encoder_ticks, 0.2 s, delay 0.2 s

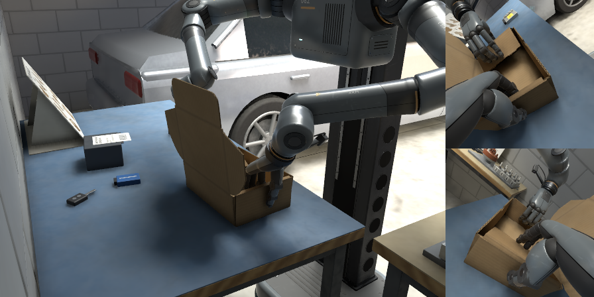R joints 66 55 -91 107 112 -24 -50, 471 -19 866, 0 18 -98, 2 98 18, 58, tips 16 16 123, 28 92 127, 6 88 124, -16 88 121. L joints 24 64 -48 112 82 -55 -46, 461 201 842, 0 11 -99, -11 99 11, 6, tips 16 -41 123, 25 -61 124, 6 -65 123, -14 -66 120. Torso joints 726. Base. Camera 975 833 1306, -49 -79 -38, -85 53 -1
2795,2672,1012,3260,3319,1779,1483,58,16,16,123,28,92,127,6,88,124,-16,88,121,2317,2779,1506,3319,2981,1425,1525,6,16,-41,123,25,-61,124,6,-65,123,-14,-66,120,726,0,0,2048

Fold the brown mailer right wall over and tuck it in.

2889,2634,893,3259,3230,1812,1621,51,17,22,123,28,95,126,6,86,124,-16,88,121,2318,2774,1501,3312,2979,1425,1523,0,19,-60,115,25,-49,120,5,-63,122,-15,-63,119,727,0,0,2048
